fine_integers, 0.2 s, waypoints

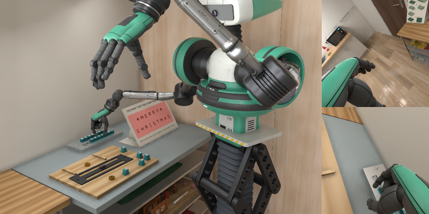R 271 -666 90, 0 -1 -100, 85 -52 0, 15, tips 15 26 124, 15 68 126, 6 44 74, -10 41 66, -22 39 60. L 562 248 575, 0 0 -100, -100 0 0, 96, tips 15 12 123, 21 -106 124, 4 -106 125, -13 -107 122, -28 -104 102. Base. Camera 875 902 728, -51 -81 -29, -84 54 -3
27078,-66647,9008,27357,15326,-15,1508,1451,2600,12417,1539,6832,12575,628,4384,7436,-1010,4051,6628,-2153,3925,5956,56171,24811,57454,22192,-22175,4,9600,1508,1202,12308,2107,-10566,12423,399,-10620,12530,-1252,-10690,12154,-2812,-10440,10220,0,0,0

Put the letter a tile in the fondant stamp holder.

24589,-61677,9076,25051,19055,62,1505,1454,2604,12417,1491,6869,12551,623,4392,7455,-1022,4049,6549,-2128,3935,5959,56177,24808,57460,22200,-22181,9,9600,1507,1202,12308,2107,-10566,12423,399,-10620,12530,-1252,-10690,12154,-2812,-10440,10220,-2,-4,-5
